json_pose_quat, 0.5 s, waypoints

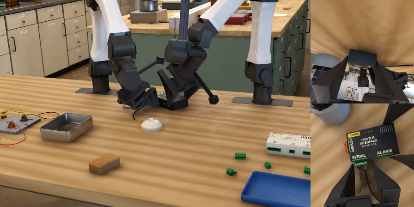R 184 -50 18, -39 23 -89, 53 85 -1, 48. L 184 42 27, -34 -57 -75, 86 -51 0, 75. Camera 1512 430 479, -89 -32 -32, -32 95 -4
{"right": {"position": [0.184, -0.050, 0.018], "rotation": [0.227, -0.270, -0.934, -0.059], "gripper": 0.048}, "left": {"position": [0.184, 0.042, 0.027], "rotation": [0.175, 0.811, 0.465, -0.309], "gripper": 0.075}}

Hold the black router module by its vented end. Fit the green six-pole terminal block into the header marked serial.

{"right": {"position": [0.188, -0.050, 0.038]}, "left": {"position": [0.186, 0.044, 0.038], "rotation": [0.172, 0.811, 0.467, -0.308]}}
